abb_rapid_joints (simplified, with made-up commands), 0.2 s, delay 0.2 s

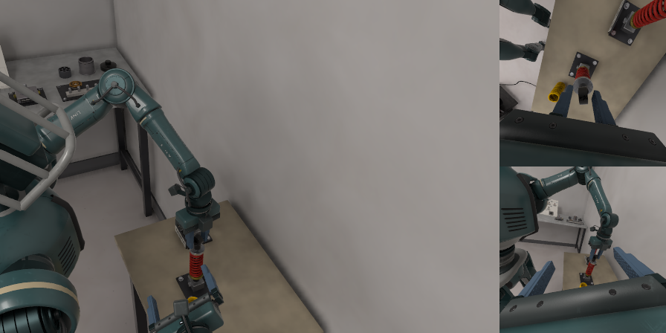R joints 8 51 24 123 -48 83 -67, 325 -225 396, 9 98 -19, 90 0 43, 110. L joints 124 7 -134 94 -51 55 167, 450 36 211, 0 0 -100, 96 28 0, 36. Torso joints 490. Base. Camera 177 -742 1143, 36 69 -63, 92 -39 10
T_ROB_R: MoveAbsJ [7.5,50.8,24.5,123.2,-47.6,82.9,-67.2], v10, fine, tool0;
T_ROB_R: g_MoveTo 110.0;
T_ROB_L: MoveAbsJ [124.3,6.8,-134.0,94.3,-51.0,55.5,167.5], v10, fine, tool0;
T_ROB_L: g_MoveTo 36.1;
Set_torso [490.2];
Set_base [0.0,0.0,0.0];

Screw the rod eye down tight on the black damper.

T_ROB_R: MoveAbsJ [7.4,50.7,24.5,123.3,-47.6,82.9,-67.3], v10, fine, tool0;
T_ROB_L: MoveAbsJ [129.6,0.7,-142.3,94.1,-38.7,49.8,173.5], v200, fine, tool0;
T_ROB_L: g_MoveTo 0.6;
Set_base [-0.1,0.1,0.0];
